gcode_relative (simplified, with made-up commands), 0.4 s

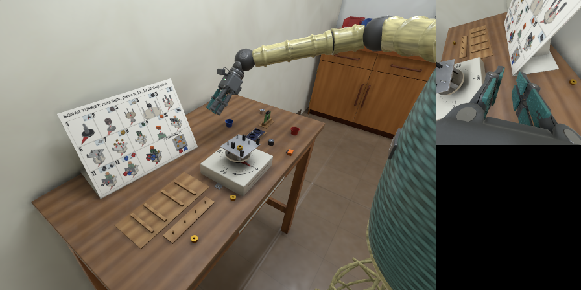R 783 -309 162, 14 72 -68, 82 -47 -32, 28. Base. Camera 238 427 648, 47 -65 -59, -81 -58 0

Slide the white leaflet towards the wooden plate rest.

G91 G1 X67.2 Y13.4 Z-30.2 A14.8 B2.0 C8.6 S27.7
